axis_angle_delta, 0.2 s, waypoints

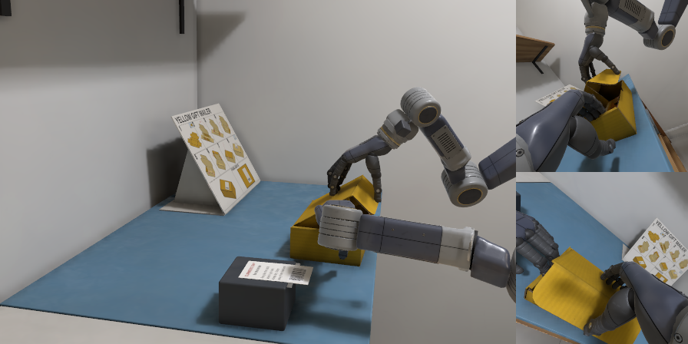R 581 -39 948, 7 0 -100, 100 -3 7, 84, tips 15 -5 125, 21 95 126, 4 92 125, -13 89 121, -27 88 110. L 590 101 883, 7 -60 -79, -14 78 -61, 51, tips 15 -14 124, 21 -79 125, 3 -80 125, -13 -80 122, -27 -82 109. Base. Camera 489 1181 1253, 25 -95 -21, -97 -25 1

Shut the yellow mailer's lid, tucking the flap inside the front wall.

right position: 0.3 0.0 -0.6; rotation: -0.04 -1.00 0.00 6.1; gripper: 7.4; thumb: 0.0 0.8 0.1; index: 0.0 -0.3 0.0; middle: 0.0 0.1 0.0; ring: 0.0 0.1 0.0; little: -0.1 0.4 -0.1
left position: 0.0 0.0 -0.9; rotation: 0.83 0.55 0.02 1.5; gripper: 3.5; thumb: 0.0 0.0 -0.1; index: 0.0 0.3 0.0; middle: 0.1 0.9 -0.1; ring: 0.0 0.0 0.0; little: 0.0 0.0 0.0
base: 0.0 0.0 0.0
